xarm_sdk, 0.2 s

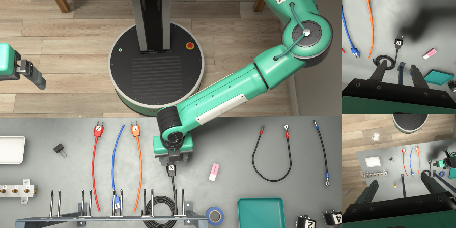R 544 -277 553, 0 0 -100, 0 100 0, 110. L 666 44 153, 34 2 -94, -5 100 0, 60. Camera 777 19 1112, -26 3 -96, 7 100 1
right.set_servo_cartesian([543.8, -276.8, 552.7, 180.0, -0.1, 179.9])
right.set_gripper_position(850)
left.set_servo_cartesian([665.9, 44.4, 152.7, -180.0, 20.1, -177.0])
left.set_gripper_position(464)

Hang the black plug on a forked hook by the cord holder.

right.set_servo_cartesian([543.7, -276.7, 552.8, 180.0, -0.1, 179.9])
left.set_servo_cartesian([676.3, 37.6, 106.5, -179.8, 22.1, -176.4])
